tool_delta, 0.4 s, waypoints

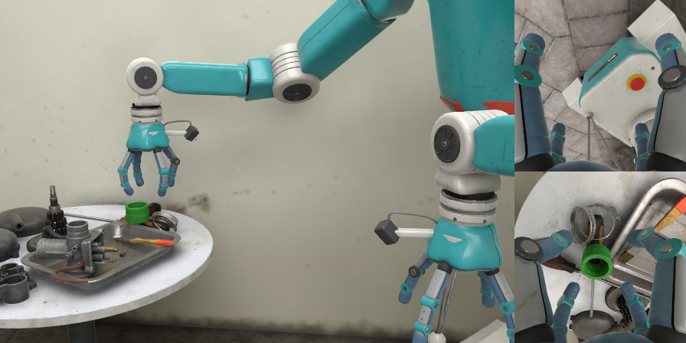R -213 290 1027, 0 100 0, -78 0 -63, 74, tips 0 -44 123, 43 0 124, 0 43 124, -43 0 124. L 236 328 575, 0 100 0, -63 0 78, 126, tips 0 73 123, 73 0 123, 0 -73 123, -73 0 123. Camera 396, 0 25 97, 100 0 0

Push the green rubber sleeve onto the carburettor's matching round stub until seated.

R488509508500500500492t500505500i493500499m500493499r507500499 L500500501500500500500
